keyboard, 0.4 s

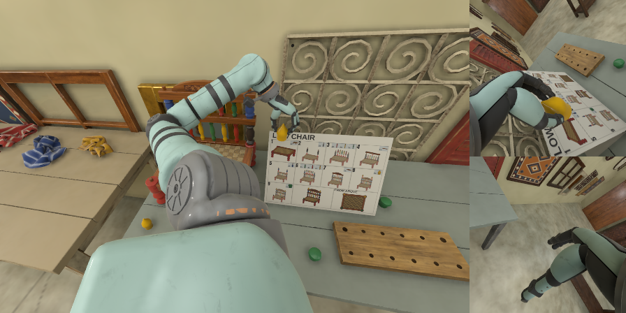R 533 313 -216, -1 100 0, 99 1 15, 81, tips 13 -10 103, 18 89 104, 3 90 105. L 129 372 502, 1 100 0, -97 1 26, 28, tips 13 -17 104, 20 -57 105, 5 -58 105. Base. Head 81 43. Camera 712, -5 69 72, 100 7 0

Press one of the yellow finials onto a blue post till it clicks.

L> a37 r53 w67 q10 x15
